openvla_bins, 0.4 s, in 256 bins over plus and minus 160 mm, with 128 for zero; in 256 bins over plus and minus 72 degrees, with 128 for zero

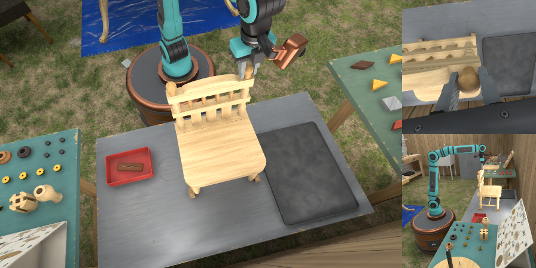R 138 -184 699, 5 46 89, 94 -33 11, 29. Base. Camera 970, -6 -46 -88

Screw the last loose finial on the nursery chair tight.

128 128 128 132 167 203 0 128 128 128
